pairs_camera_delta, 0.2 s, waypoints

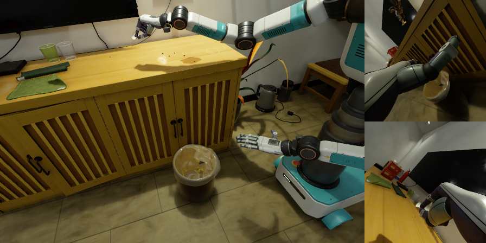R -209 -411 900, -60 49 63, -76 -60 -26, 0, tips 18 44 120, 22 57 122, 5 30 83, -8 25 77, -19 29 76. L 329 137 855, -31 57 76, 80 59 -12, 93, tips 117 -34 41, 26 -137 95, 4 -146 101, -17 -139 95, -39 -121 81. Camera 1120, -6 -77 -64

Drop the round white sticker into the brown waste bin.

R: position x=-8 y=+39 z=-36 rotation rx=-0.3 ry=-4.1 rz=-2.0 thumb thumb_x=+0 thumb_y=+5 thumb_z=-2 index index_x=+0 index_y=-2 index_z=+0 middle middle_x=+0 middle_y=-1 middle_z=+0 ring ring_x=+0 ring_y=+0 ring_z=+1 little little_x=+3 little_y=+0 little_z=-2 | L: position x=+0 y=+0 z=-1 grip=+1 thumb thumb_x=+0 thumb_y=+0 thumb_z=+0 index index_x=+0 index_y=+0 index_z=+0 middle middle_x=+0 middle_y=+0 middle_z=+0 ring ring_x=+0 ring_y=+0 ring_z=+0 little little_x=+0 little_y=+0 little_z=+0
